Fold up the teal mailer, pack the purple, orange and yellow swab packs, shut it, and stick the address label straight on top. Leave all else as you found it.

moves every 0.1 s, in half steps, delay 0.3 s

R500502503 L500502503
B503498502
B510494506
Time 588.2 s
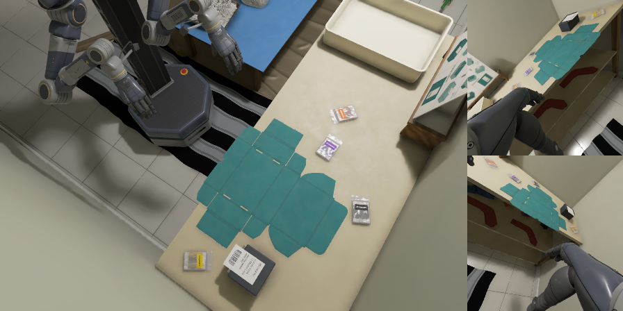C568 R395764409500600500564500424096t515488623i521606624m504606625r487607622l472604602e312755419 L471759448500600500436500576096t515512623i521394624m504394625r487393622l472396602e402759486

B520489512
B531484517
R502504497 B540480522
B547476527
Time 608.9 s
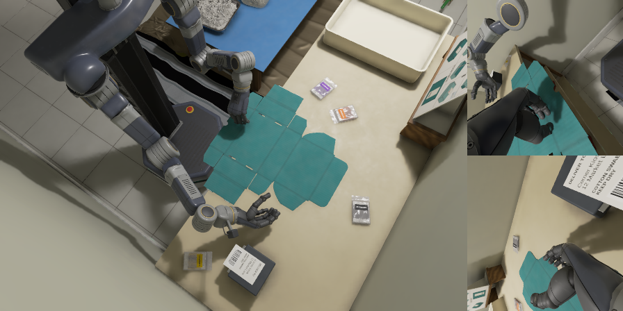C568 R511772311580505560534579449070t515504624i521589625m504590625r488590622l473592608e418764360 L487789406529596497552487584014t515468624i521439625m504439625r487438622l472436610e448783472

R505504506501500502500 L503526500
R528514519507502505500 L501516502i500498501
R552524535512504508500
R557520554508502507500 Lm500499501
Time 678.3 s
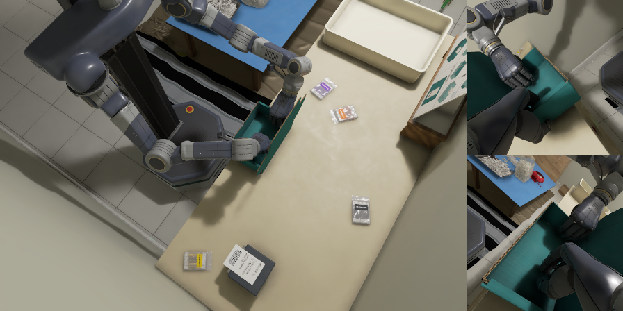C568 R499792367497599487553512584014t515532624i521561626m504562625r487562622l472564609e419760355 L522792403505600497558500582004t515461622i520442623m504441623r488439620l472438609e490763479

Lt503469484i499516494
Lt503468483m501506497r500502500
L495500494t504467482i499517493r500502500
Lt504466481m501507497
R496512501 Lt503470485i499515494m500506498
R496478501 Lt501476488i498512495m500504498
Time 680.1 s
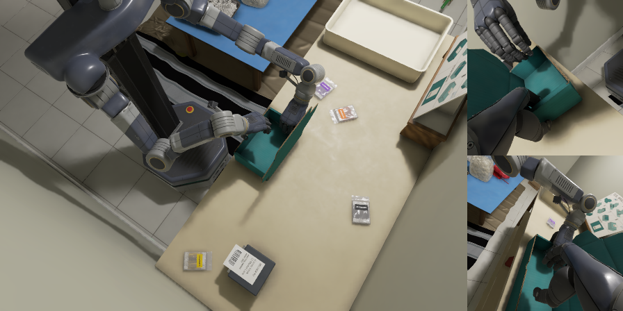C568 R498767378504600495580500560050t515514624i521579625m504579626r487580622l473581609e419762357 L532791394504600497561500580005t515461623i521441624m504441624r488441621l472441609e497754470

R513500536510536490500 Ll501500499
R515502534508536488500
R516504536508534488500
R518506535508534488500
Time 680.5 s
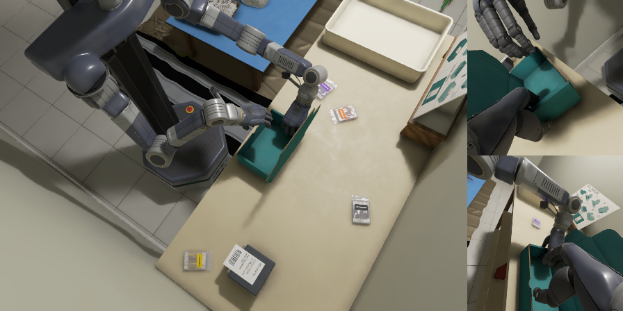C568 R500765385512599500592489537050t515514624i521579625m504579626r487580622l473582609e416767363 L534791393504600497561500579005t515461623i520441624m504441623r488441621l472442610e498752468

R519508533508536488500
R521510535508536488500 Lt500490497i500505499l499500500
R522512536508536488500
R521512535508536488500
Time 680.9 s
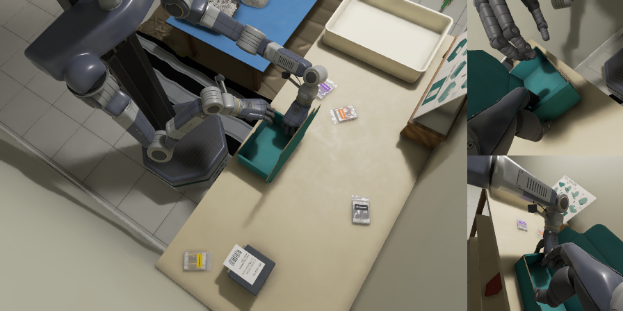C568 R504766392521598502597479510050t515514624i521579625m504579626r487580622l473582609e414771369 L534792393504600497561500579005t515461623i520441624m504441623r488441621l473441609e498752468

R521512535508536488500
R521512535508536488500 Lt501489496i500506498m500505498l501500500
R519510533507532489500
R515506524505522493500
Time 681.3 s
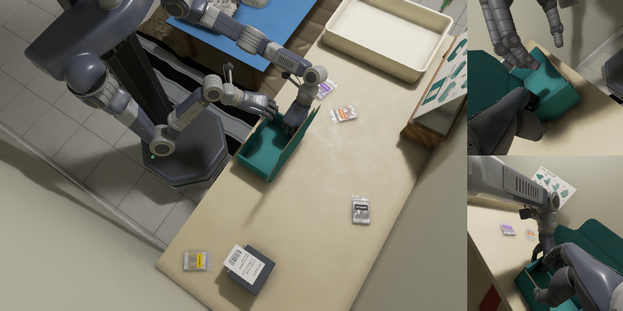C568 R509767399530595501594470482050t515514624i521579625m504579626r487580622l473582609e414773376 L534791393504600497561500579005t515461623i521441625m504441623r488441621l472441609e498752468

R509504514502512496500
hold
hold
hold
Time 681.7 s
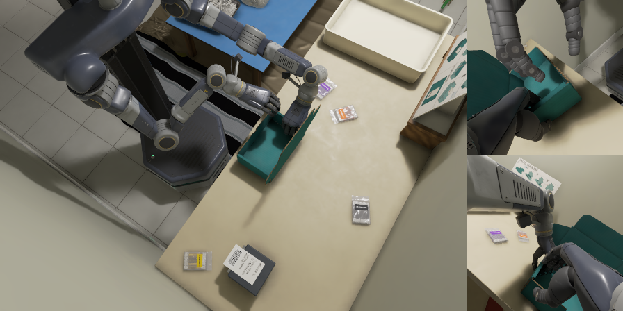C568 R513769404536593499586466462050t515514624i521579625m504579626r487580622l473582609e416773381 L534791393504600497561500579005t515461623i521441625m504441623r488441621l473441609e498752468

hold
hold
R501504504
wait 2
R511528507500504500500e489504493
R520552512500508500500 L500508503t500493498i500504499
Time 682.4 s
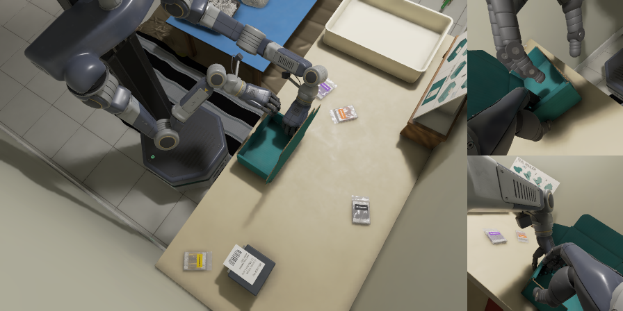C568 R513769405537593499585465461050t515514624i521579625m504579626r487580622l473582609e416773382 L534791393504600497561500579005t515461623i521441625m504441623r488441621l473441609e498752468

R515550509 Lt500494498i500503499m500504498
R505538506 Lt500495499i500502500m500503499
R501532502 Lt500495499
R500540503 Lm500502500
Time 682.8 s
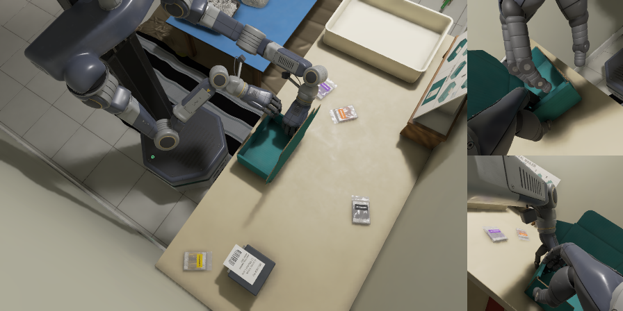C568 R515774405537593497584465459050t515514624i521579625m504579626r487580622l473582609e416773382 L534791393504600497561500579005t515461623i521441625m504441623r488441621l473441609e498752468

R501550502
R501558502
R500556500 Lr500501500
Rm499497504
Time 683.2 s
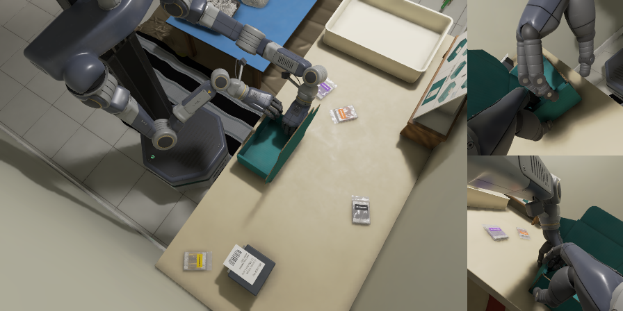C568 R515778406540592497583462459051t515514624i521579625m504581623r487580622l473582609e414775382 L534792393505600497561500579006t515462624i521441625m504441624r488441621l473441609e498752468

Rm499494505 Lt502495498
Rm499494506
Rm499493506 L503506503
Rm499493506
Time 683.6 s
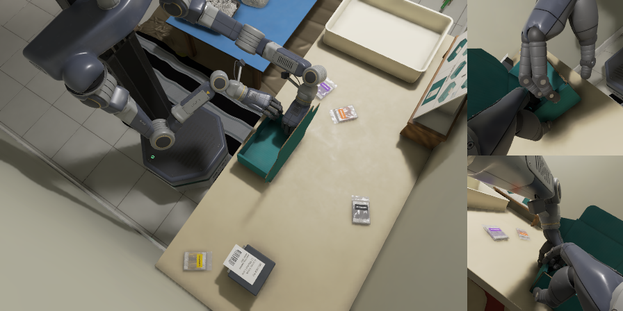C568 R515779406543590495582459459052t515514624i521579625m505583621r487580622l473582609e412776383 L534792393505600497561500579006t514462624i521441625m504441624r488441621l473441609e498752468

Rm499494506 Lt502494499
Rm499494506
R502550499t500495500i500505500m499499506r500505500l500503500 Lt501496499
R502522499m499500506 L503506500501502502500t501499500i500501500m500501500
R499492493508502516500m499501505l500503500 L502506499501504502500t500501500i500499500m500499500r500499500l500499500
R482476458518502509500m499502503l500503500 L502504499500504500500t500502500i500498500m500498500r500497500l500497500
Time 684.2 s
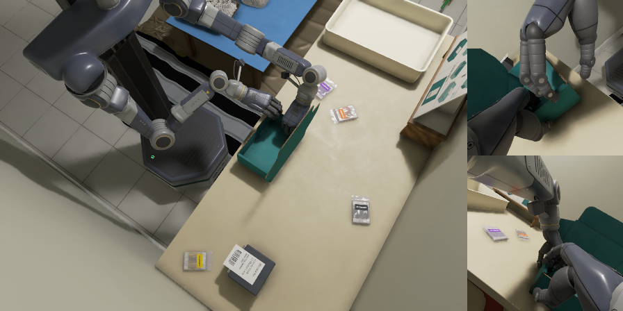C568 R515779406544590495581458460051t515514624i521579625m504581624r487580622l473582609e412776383 L534792393505600497561500579006t514462624i521441625m504441624r488442621l473441609e498752468

R460466422526504500500m499504501 L500496497500504500500t500503499i500496500m500496500r500496500l500496500
R443458410527504496500m500503497 L497470500t500504499i500495500m500495500r500495500l500495500
R440458410526504494500m501502496 L496442501499502498500t500509500i500491500m500492500r500492500l500491500e513476497
R443462410525506493500m501500496 L498432504t500509501i500493500m500494501r500493501l500491500
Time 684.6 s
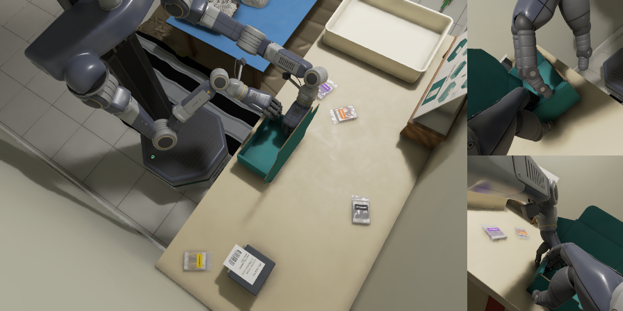C568 R514776403539592499583465457059t515509624i521584625m503582630r487585622l473586609e412776382 L534792393504600497562500578009t514464624i521440625m504440624r488441621l473440609e499751467

R445464410525506493500m501500498 L501434504i500496500m500496501
R447466409525506493500 L500434503t501504501
R452468405525506493500 L493436498t501494500i500504500m500504500r500504500l499504500
R465478400525506493500 L460460473505496496500t501494500i500505500m500505500r500505500
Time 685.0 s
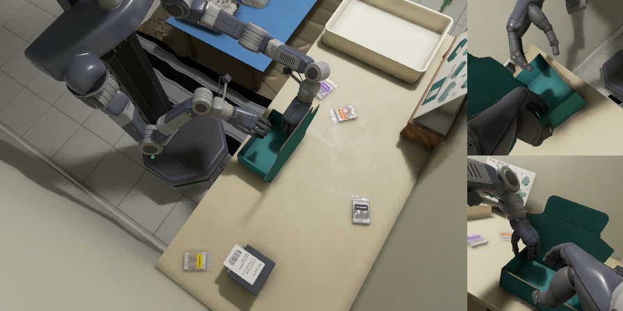C568 R501767383544589516580470447060t515509624i521584625m504584626r487585622l473587609e400780380 L534782392505600497564500577025t514472624i521432625m504433624r488432621l473431609e501748468

R481488394525506493500 L426486447510494490500t500494500i500505500m500505500r500505500l500505500
R496498390526506491500 L409504435511494486500t500497500i500505500m500504500r500504500l500504500
R504502388526506491500e507486455 L412516440510492487500t501491497i500505498m500502499e484510461
R506504390525506493500 L441554463505494491500t500499500i500502500m500501500l500502500
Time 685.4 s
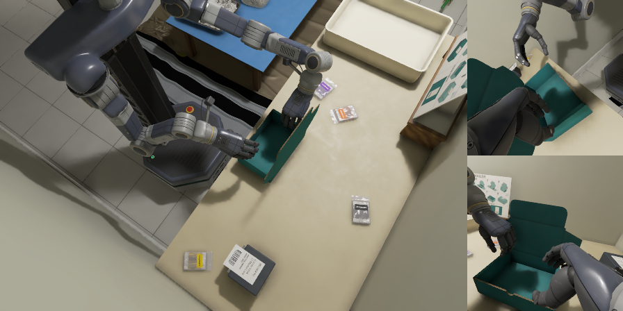C568 R492760362550581530575477439060t515509624i521584625m504584625r487585622l473587609e394781378 L530769390506600498563498578021t515471624i521434625m504435625r488434622l472432609e503744466

R507504391525506493500 L472590484502498496500t500491497i500504499m500502499
R517506394526506491500 L492600496t501485495i499508498m501505499
R528508398526506491500 L498590501t500503501i500498501m500499501
R553512413525506493500 L501566504t499509503i500496501m500498501
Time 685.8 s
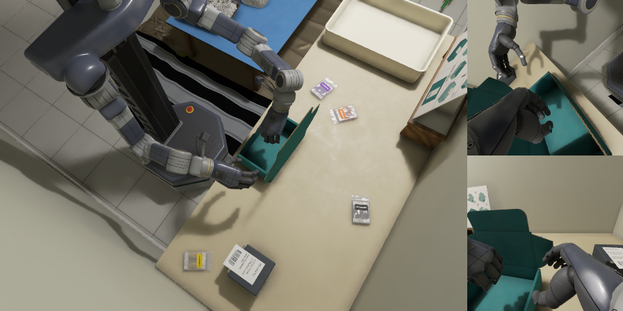C568 R492759337556571543572485432060t515509624i521584625m504584625r487585622l473587609e397778369 L514774377515599506558486580010t516464623i521440624m504438625r488438622l472436609e499749461

R577516440524506491500 L499542506
R591514491516506495500 L501526504
R585510534509504498500 L503528507i500495502
R540506552504502499500 Li501493503
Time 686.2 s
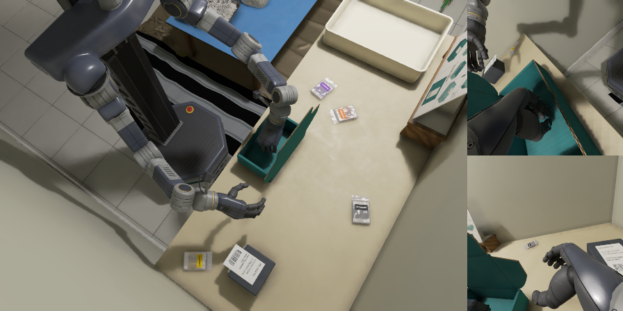C568 R499760315562557554569495427060t515509624i521584625m504584625r487585622l473587609e403771358 L513792376515599506558486580008t515463623i521441625m504439625r488438622l472436609e494756462

R490506552 Li501491504m500497502
R466506553 Li501490504
R467504561 Li501488505m500496502
R483502568498500501500 Li501487505
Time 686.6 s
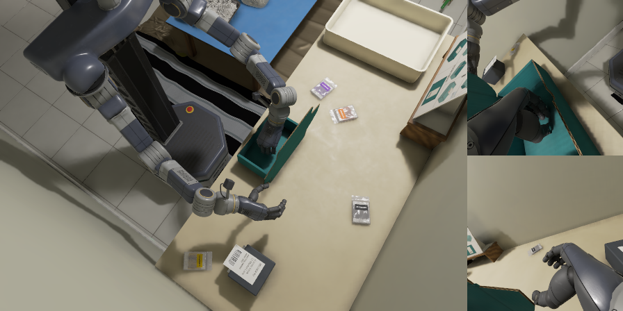C568 R513761318565549558567500426060t515509624i521584625m504584625r487585622l473587609e410767358 L512793376515599504558488580010t515467624i521445623m504441624r488438622l472436609e493757462

R501502574t502498500 Li501485505m500495502
R522502572t502496501 Li501484505m500496502
R542502564t503495501 Li501483505
R555502548 Li501482504
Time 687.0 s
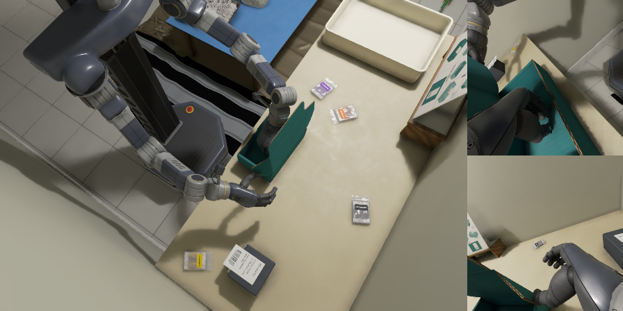C568 R506762329565550557566500425057t513512624i521584625m504584625r487585622l473587609e404774366 L512793376515599504558488580010t515467624i521445623m504440625r488438622l472436609e493757462

R565504532t503496500 Li501481504
R571504512t503498500 Li501480504m499497501
R567502497 Li501479504
R542502494t502501500 Li501478504
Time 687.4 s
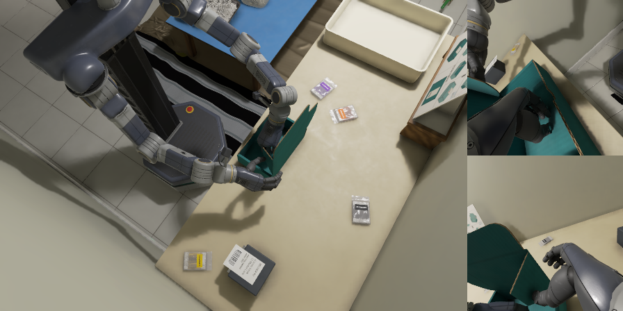C568 R513761342565550557566500425061t514508625i521584625m504584625r487585622l473587609e405775369 L512792376515599504558488580011t515467624i521444624m504438626r488438622l472436609e493756462

R509502498t502503500 Li501477504m500498501
R464502503t501504500 Li501477504
R430502503t501504500 Li501476504
R421504482t500504500 Li501475504m500499501
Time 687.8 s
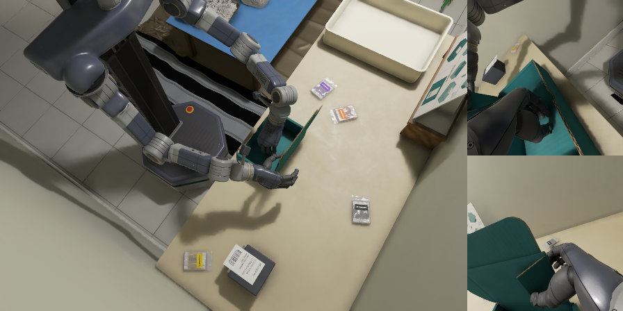C568 R526762342564550558567500426064t516505625i521584625m504584625r487585622l473587609e413770366 L512792376515599504558488580012t515467624i521443624m504438626r488438622l472436609e493756462

R426504457t499503500
R436502441 Li501474504m500500501
R448502442t498500500e478498476 Li501473504
R470502463 Li501472503
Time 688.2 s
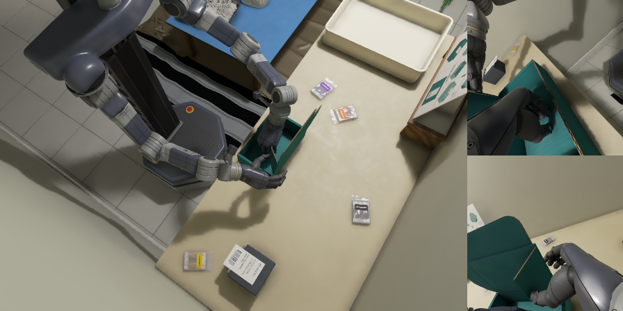C568 R513762341565550557566500425061t517509625i521584625m504584625r487585622l473587609e406775369 L512792376515599504558488580012t515467624i521442625m504437626r488438622l472436609e493756462

Li501472503m500501500
Li501471503
Li501471503
hold
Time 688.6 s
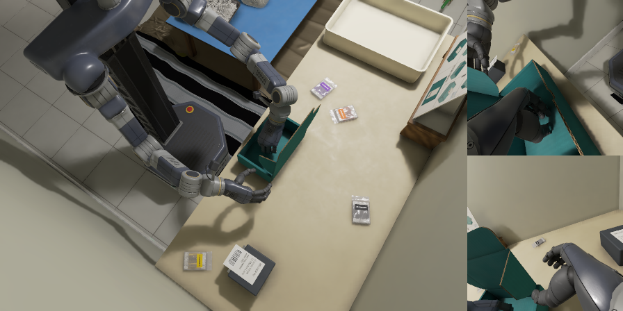C568 R502762330565550557566500425059t515510625i521584625m504584625r487585622l473587609e401776367 L512792376515599504558488580013t515467624i521442625m504437626r488438622l472436609e493756462

Li501471503m500501500
R502504499 Li501471504
R503504497 Li501470504m501501500
Li501471504
hold
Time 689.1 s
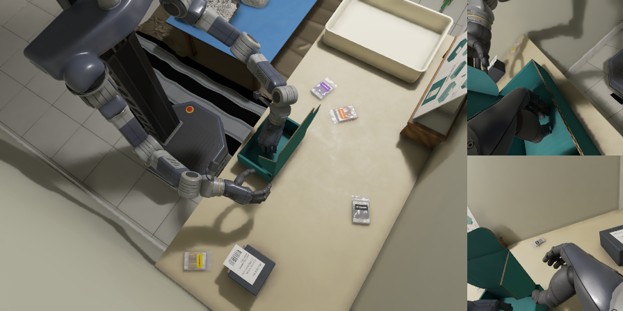C568 R502762330565550557566500425060t515510625i521584625m504584625r487585622l473587609e401775366 L513792377515599504558488580013t515467624i521440624m504438625r488438622l472436609e493756462

hold
R467496529489494509500t500508500i500492500m500492500r500492500l500491500 L498492504m499500500
R433492557477486519500t500512500i500488500m500488500r500488500l500488500 L498454504503498500500t500505500i501467503m499495500r500496500l500496500
R417488570472482523500t500511500i500488500m500488500r500488500l500488500 L501434507498486507500t500513500i500469496m500487500r500490500l500488500
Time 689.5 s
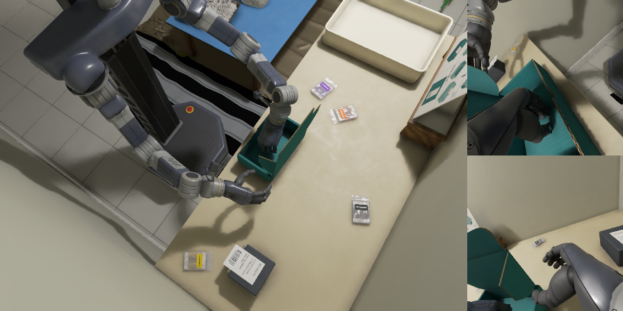C568 R502762329565550557566500425060t515510625i521584625m504584625r487585622l473587609e401775366 L513792377515599505558488580013t515467624i521440624m505439625r488438622l472436609e493756462

R418486574472482523500t500510500i500488500m500488500r500488500l500489500 L503430516493476516500t500521500i499495497m500481500r500483500l500483501e514482501
R439488578472482523500t500508500i500495500m500495500r500495500l500495500 L506438521492470522500t500519500i499506499m500483500r500486500l500482500
R468496581473482524500t500503500i500495500m500495500r500495500l500495500 L510446522491470523500i500512501m500489500r500487500
R511506584473482524500t500501500i500499500m500499500l500498500 L516454529490470523500i500508500
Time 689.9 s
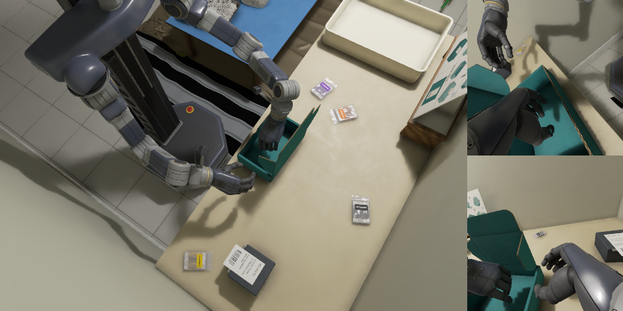C568 R488760339553566553573497432036t515521625i521572625m504572625r487573622l472574609e397778369 L513782377510599505553490584043t515475625i521404626m504431625r488431622l472428609e495755462

R548510587472482523500t501507498i500494499m500497499 L521462535492470522500m500498500
R566512591472482523500t500503500i500499500m500499500 L525468544492470522500
R570514590472482523500t500508498i500496499m500498499 L529474551492470525500
R570520577472482523500t499498500i500502500m500500501 L529476554490470523500
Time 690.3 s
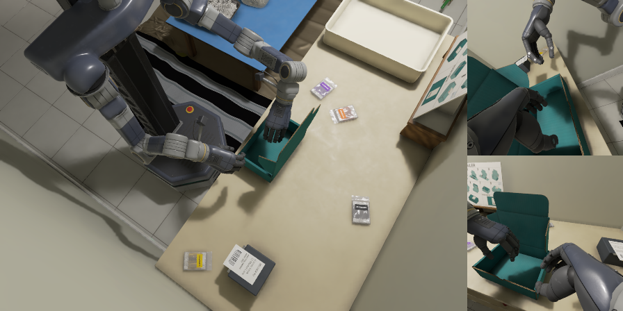C568 R484760356534584543581497442026t515526625i521566626m504566625r487566622l472568609e397778370 L515770382493600499533504594060t515491625i521416626m504416626r488416622l472414609e496755467

R571528559474484521500t500498500 L529476554492470522500
R572548529474484521500t500496501m500501500 L532478552492470522500
R569568503475484520500e534472485 L533482548490470523500
R553588493480488514500 L540486540490470523500
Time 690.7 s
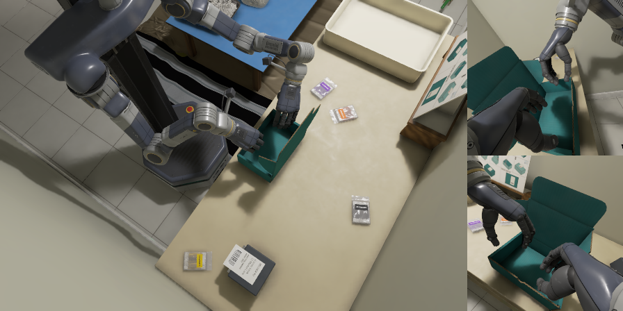C568 R499764373513595528589501454019t515531623i521564625m504565625r487566622l472568609e412771366 L520764392477597488509514599060t515491624i521416625m504416625r488415622l472413609e495758474

R534600491488494507500 L546492532492472522500
R515590496494496502500 L553496524492472522500
R503572500 L559500519492470522500
R498554501 L561504515492470522500
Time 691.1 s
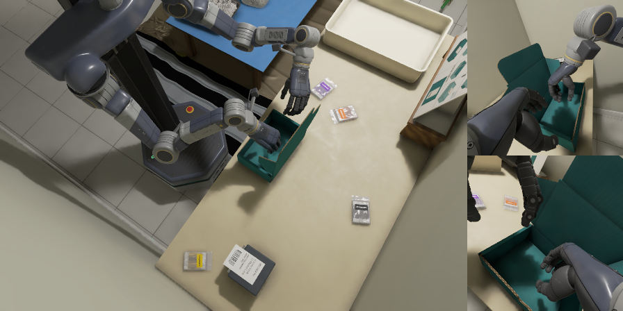C568 R511780373497599512592507462023t515528624i521566625m504566625r487566622l472568609e422764365 L528760401465590475484520597060t515491625i521416625m504416625r488415622l472413609e493761479

R498540501 L561506515492470522500e508490501
R497528503 L563504514490470523500
Ri500501501m499503502 L564506512490468523500
Ri500502501m499503503 L564508510492468522500
